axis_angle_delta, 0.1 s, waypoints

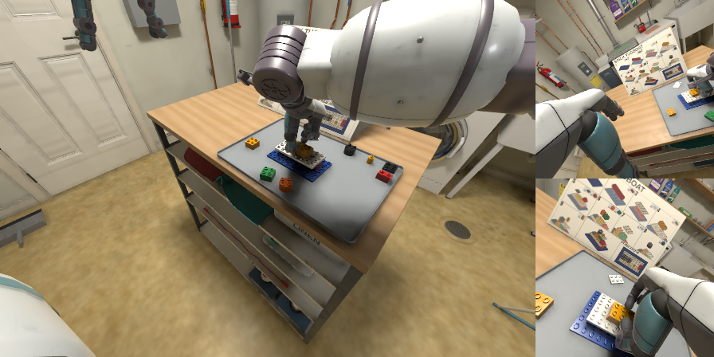R 693 176 51, 1 1 -100, 96 -28 1, 8, tips 24 38 131, 27 77 133, 9 55 78. L 533 495 301, 0 0 -100, -100 0 0, 119, tips 21 14 152, 30 -130 154, 6 -130 154. Camera 251 38 363, 64 35 -68, 48 -88 0

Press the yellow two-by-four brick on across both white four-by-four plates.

right position: 0.0 0.0 -1.7; rotation: -0.12 0.59 0.80 0.9; gripper: 0.0; thumb: 0.1 0.9 -0.2; index: 0.1 -0.8 -0.1; middle: 0.0 0.0 0.0
left position: 0.3 0.1 -0.2; rotation: -0.51 0.86 0.00 0.2
